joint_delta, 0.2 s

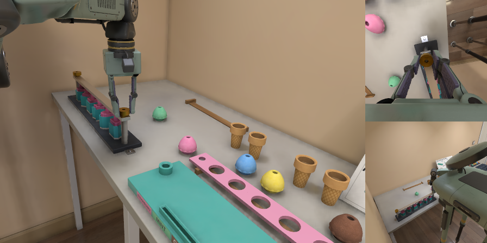R joints 93 110 -72 137 -64 87 148, 515 -100 122, 1 0 -100, -98 22 -1, 29. Torso joints 617. Base. Camera 265 -695 370, 55 73 -41, 81 -58 6

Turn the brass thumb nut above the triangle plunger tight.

R502501500501501499504513 B500500500
